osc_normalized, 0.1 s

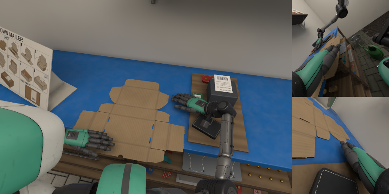R 554 -441 769, 19 18 -97, 70 67 26, 30, tips 55 104 74, 27 143 97, 4 153 101, -17 145 98, -39 121 87. L 353 -13 777, -1 -29 -96, 2 96 -29, 29, tips 55 -104 74, 27 -143 96, 5 -153 102, -18 -145 97, -39 -120 88. Base. Camera 0 -242 1513, 67 0 -74, 0 -100 0

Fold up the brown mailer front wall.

[0.000, 0.000, 0.000, 0.000, 0.000, 0.000, 0.39, 0.000, 0.000, 0.000, 0.000, 0.000, 0.000, 0.000, 0.000, 0.000, 0.000, 0.000, 0.000, 0.000, 0.000, 0.000, 0.002, 0.002, -0.038, 0.000, 0.000, 0.000, 0.40, 0.000, 0.000, 0.000, 0.000, 0.000, 0.000, 0.000, 0.000, 0.000, 0.000, 0.000, 0.000, 0.000, 0.000, 0.000, 0.000, 0.000, 0.000]
